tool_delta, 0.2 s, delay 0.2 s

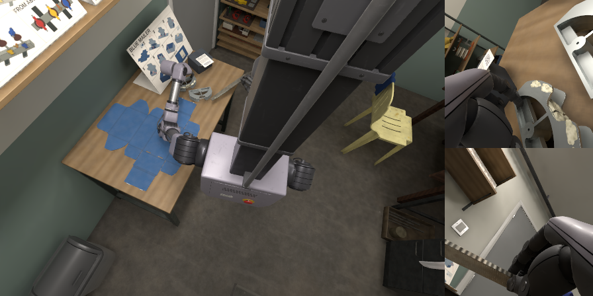R 229 1037 939, -66 10 75, -7 -99 7, 0, tips 15 38 124, 21 52 125, 5 54 125, -12 56 121, -29 50 109. L -122 1084 965, -15 95 27, -80 5 -59, 58, tips 16 7 124, 24 -89 125, 5 -43 74, -11 -40 66, -27 -37 60. Base. Camera 1940, 9 90 42, 99 -10 0

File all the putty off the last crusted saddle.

R500500499500500501500t509536480i499484492m500486492r500495498l500500500 L504496504508492520532t496520492i503471493m500500500r500500500l500500500 B500500500
